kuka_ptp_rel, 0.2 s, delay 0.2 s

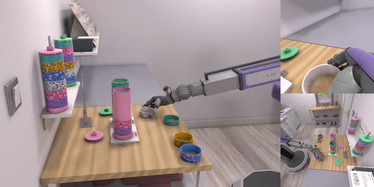R joints 6 76 160 -48 -31 119, 845 -142 32, 71 16 -68, 22 -98 0, 93, tips 15 -7 122, 21 101 120, 4 102 123, -13 102 120, -28 100 99. Torso joints 593. Base. Camera 1069 1163 611, -13 -93 -34, -99 14 0

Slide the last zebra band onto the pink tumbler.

GRIP(85.7)
SET_thumb({thumb_x 0.0, thumb_y 3.0, thumb_z 0.0})
SET_index({index_x 0.0, index_y -2.0, index_z 1.0})
SET_middle({middle_x -0.1, middle_y -3.3, middle_z 0.1})
SET_ring({ring_x 0.0, ring_y -3.0, ring_z 0.0})
SET_little({little_x 0.0, little_y -2.0, little_z 1.0})
